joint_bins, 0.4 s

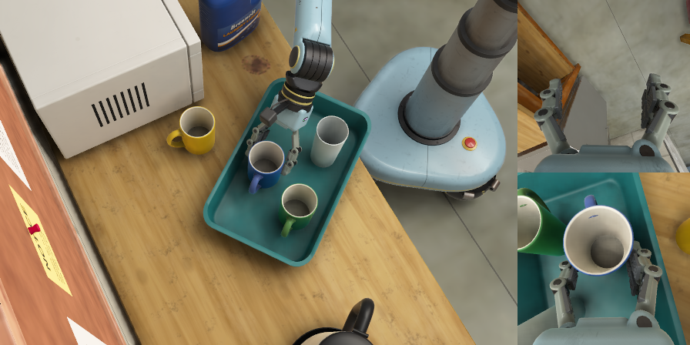R joints -9 36 97 16 -51 -137, 455 -489 833, 59 -22 -78, -49 -86 -12, 66. L joints 26 0 89 0 -114 0, 501 241 916, 0 0 -100, 0 100 0, 104. Torso joints 537. Camera 946 -512 2028, -36 0 -93, -12 99 5

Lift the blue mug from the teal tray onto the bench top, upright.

124 152 156 140 107 146 138 128 128 128 128 128 128 255 128
